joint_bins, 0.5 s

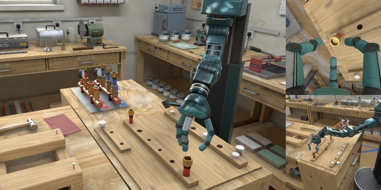R joints -13 67 44 -11 -54 -164, 787 146 136, 30 6 -95, -95 1 -30, 59, tips 0 -37 152, 33 19 152, -33 19 153. Torso joints 599. Base. Camera 1510 380 594, -81 -46 -37, -50 87 3

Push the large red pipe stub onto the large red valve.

128 128 100 123 155 135 77 128 134 128 123 125 128 135 123 128 128 128 128 128
